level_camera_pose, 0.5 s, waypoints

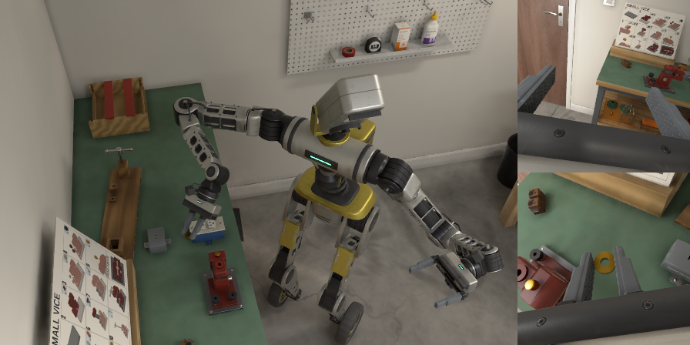R -217 1339 1045, -43 66 -62, -83 -1 56, 25. L 458 1246 793, -93 7 -37, -37 4 93, 110. Base. Camera 1497, 0 71 70, 100 0 0
R446835511457566438417499556025 L614812448407507463463504593110 B500500500

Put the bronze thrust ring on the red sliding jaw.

R469833498459565436415499553000 L615812448
